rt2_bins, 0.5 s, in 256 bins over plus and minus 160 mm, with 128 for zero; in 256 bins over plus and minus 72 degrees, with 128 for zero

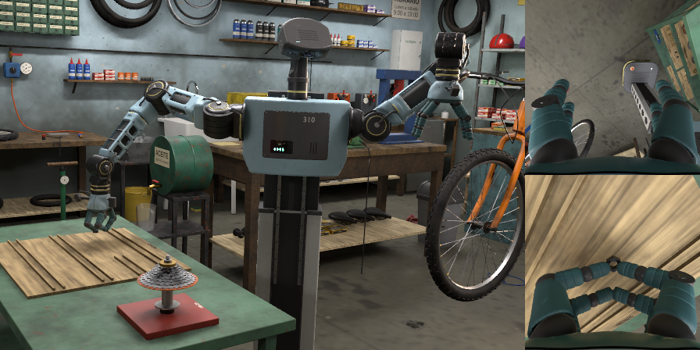R 37 -612 42, 0 0 -100, -98 20 0, 7, tips 19 -10 109, 19 13 110, -19 6 108, -19 -6 108. L 352 368 444, 0 0 -100, 0 -100 0, 112, tips 19 66 131, 19 -66 131, -19 -66 131, -19 66 131. Base. Camera 1946 -57 595, -98 -2 -17, -3 100 4

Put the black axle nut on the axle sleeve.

0 175 153 143 128 128 164 255 128 128 128 128 128 128 128 128 128 128 128 128 128 128 128 128 128 128 0 128 128 128 128 128 128 128 128 128 128 128 128 128 128 128
